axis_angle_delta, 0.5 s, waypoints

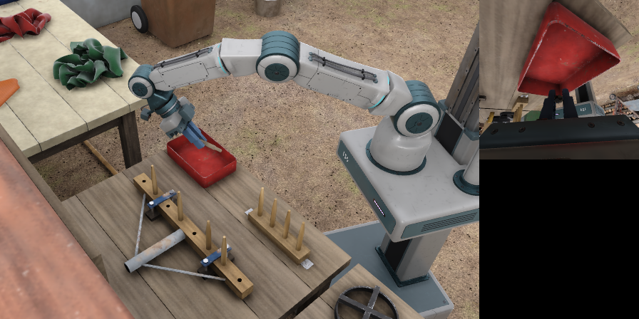R 575 -173 80, -56 34 -76, -51 -86 0, 11. Camera 785 788 963, -23 -68 -69, -96 29 4

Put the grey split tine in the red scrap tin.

position: 0.0 0.0 -1.4; rotation: 0.10 -0.95 -0.30 0.1; gripper: 0.0
